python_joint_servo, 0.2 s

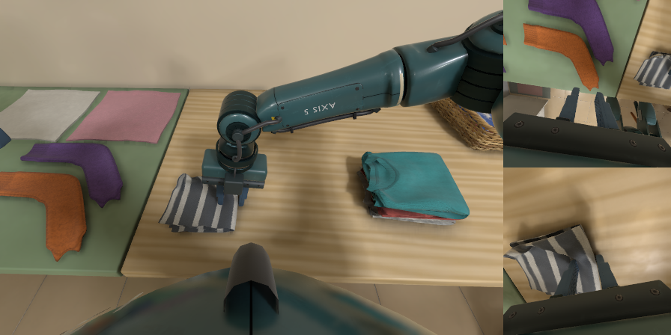R joints 99 10 -110 100 -84 63 -93, 391 42 15, 0 13 -99, -1 -99 -13, 32. L joints 122 77 -99 113 -74 109 -148, 360 371 213, -1 1 -100, -9 -100 -1, 28. Torso joints 303. Base. Head 0 48. Camera 108 -1 429, 67 0 -74, 0 -100 0
right.servo_j([1.724, 0.183, -1.917, 1.742, -1.464, 1.106, -1.616])
right.gripper.move(0.032)
left.servo_j([2.137, 1.347, -1.726, 1.968, -1.297, 1.901, -2.580])
left.gripper.move(0.028)
torso.move(0.303)
base.move(0.000, 0.000, 0.000)
head.move(-0.002, 0.839)

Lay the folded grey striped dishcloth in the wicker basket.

right.servo_j([1.717, 0.176, -1.916, 1.736, -1.468, 1.097, -1.614])
right.gripper.move(0.024)
left.servo_j([2.136, 1.346, -1.726, 1.967, -1.297, 1.901, -2.582])
